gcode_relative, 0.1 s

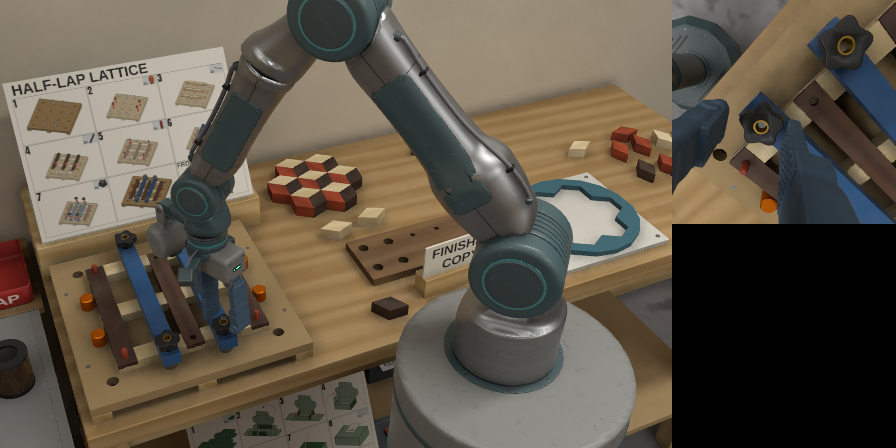R 357 344 110, 0 0 -100, 88 48 0, 48. Base. Camera -655 604 1077, 72 -34 -60, -41 -91 2

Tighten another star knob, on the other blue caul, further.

G91 G1 X-2.0 Y5.2 Z9.4 A-0.1 B0.0 C5.1 S48.2
